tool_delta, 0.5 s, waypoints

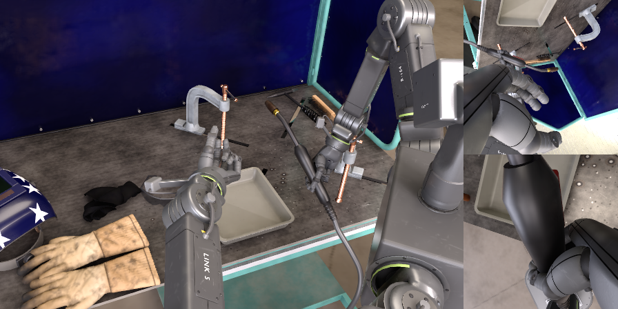R 251 836 943, -29 44 -85, -29 80 52, 0, tips 13 35 102, 18 45 104, 5 49 105, -8 36 46, -18 35 43. L -1 524 713, 11 -45 89, -29 -87 -41, 35, tips 13 -16 104, 20 -64 105, 5 -63 105, -8 -34 56, -18 -33 50. Camera 1913, 3 62 79, 100 -5 0

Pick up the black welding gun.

R481459511521466454500t503518491i499488495m499482489r499500500l500499501 L452479521516446569501t500500500i500500500m500500500r500500500l501500501
